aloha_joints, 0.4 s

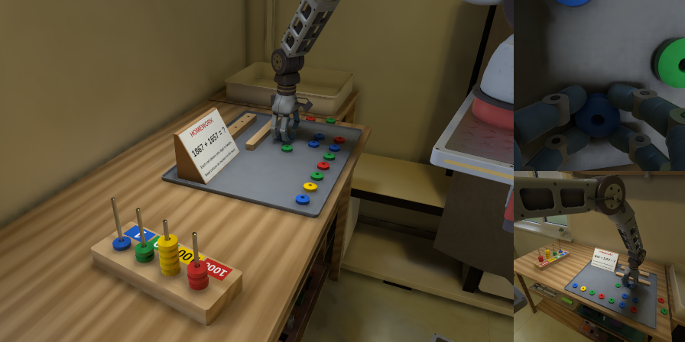R joints 23 80 64 0 36 -114, 787 -265 20, 0 0 -100, -2 100 0, 15, tips 19 -17 146, 18 14 146, -18 13 147, -18 -16 146. Torso joints 578. Base. Camera 178 822 587, 48 -73 -49, -83 -55 1
[0.402, 1.396, 1.124, -0.006, 0.622, -1.989, 0.12, 0.019, -0.017, 0.146, 0.018, 0.014, 0.146, -0.018, 0.013, 0.147, -0.018, -0.016, 0.146, 0.578, 0.000, 0.000, 0.000]

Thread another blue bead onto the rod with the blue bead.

[0.356, 1.294, 1.278, -0.006, 0.571, -1.942, 0.00, 0.019, -0.010, 0.144, 0.018, 0.002, 0.142, -0.018, 0.001, 0.141, -0.018, -0.004, 0.142, 0.578, 0.000, 0.000, 0.000]
